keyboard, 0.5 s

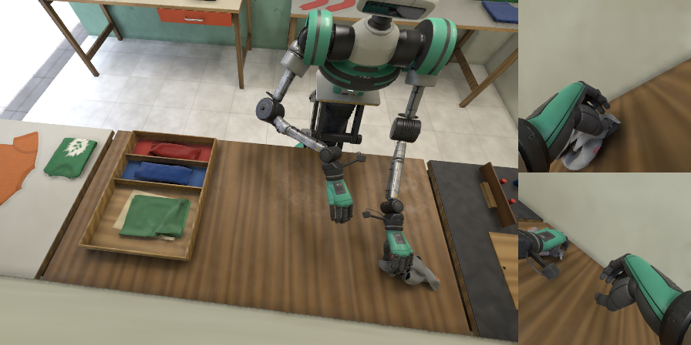R 301 796 265, 14 93 -35, 11 -37 -92, 28, tips 15 25 124, 21 68 125, 4 68 125, -13 69 121, -27 71 109. L 485 913 99, -6 77 -64, -2 64 77, 16, tips 15 -31 125, 21 -63 125, 4 -60 125, -12 -57 122, -28 -64 110. Base. Camera 962, 1 88 48, 100 -1 0

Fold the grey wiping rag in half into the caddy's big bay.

R> x1 L> f1 w5 x16 thumb 0 -8 0 index 0 6 0 middle 0 8 0 ring 0 7 1 little 0 9 0
